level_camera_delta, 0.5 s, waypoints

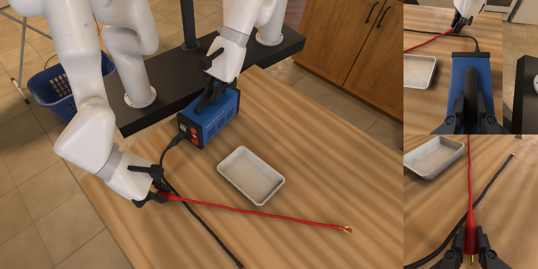R -143 662 299, 65 74 -14, -22 0 -98, 20. L 5 554 562, -38 81 -45, -76 0 65, 20. Camera 1492, -4 80 59, 100 5 0

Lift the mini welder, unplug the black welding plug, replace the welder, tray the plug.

R500458500498500496480 L504482499502511497481
